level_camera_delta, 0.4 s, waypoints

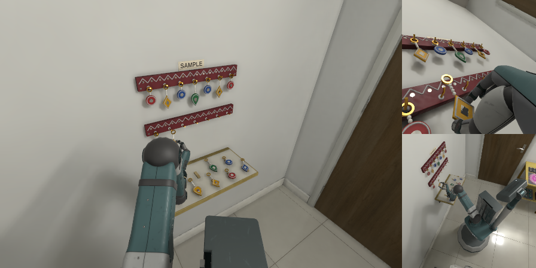R -129 504 713, -55 -23 80, 76 -53 37, 19, tips 15 22 124, 15 66 125, 6 44 63. Base. Head -86 32. Camera 1511, 0 53 85, 100 0 0

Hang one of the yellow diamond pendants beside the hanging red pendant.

R499500503500500500485t501514497i502487496m500500500 B500500500 E501500
